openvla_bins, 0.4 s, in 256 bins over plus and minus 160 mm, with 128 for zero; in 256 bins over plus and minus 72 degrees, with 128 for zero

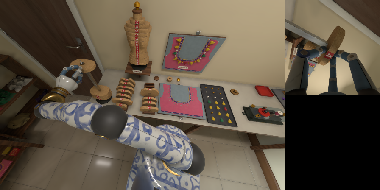R -358 -146 528, 14 -83 54, -1 -55 -84, 17, tips 0 -26 146, 4 9 145, -11 9 143. Base. Camera 743, 0 -53 -84

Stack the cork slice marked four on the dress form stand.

128 142 151 128 128 128 38 128 127 128 129 128 128 127 129 128 128 128 128
